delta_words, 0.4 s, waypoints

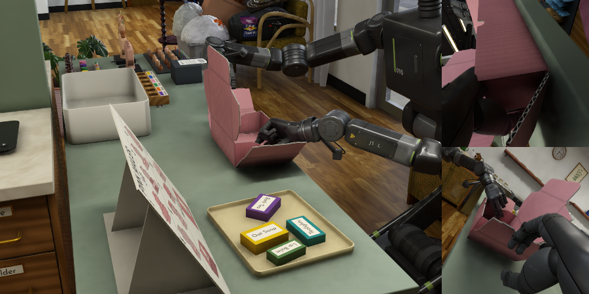R 10 544 1723, 10 82 -56, 15 -57 -80, 31, tips 15 24 124, 24 70 125, 6 70 125, -10 40 66, -22 39 59. L 83 599 1359, -84 52 -18, 28 12 -95, 0, tips 13 -40 125, 24 -52 126, 6 -54 125, -10 -43 56, -22 -42 51. Base. Camera 636, -1 39 92, 100 3 0

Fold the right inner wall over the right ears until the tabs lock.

R down 22 near 4 tipnear 3 tipright 1t500500500i500500500m500500500r500500500l500499501 L down 17 near 2 tipnear 2 tipleft 2t503487495i498508497m500505497r500500500l501501501 B499500500
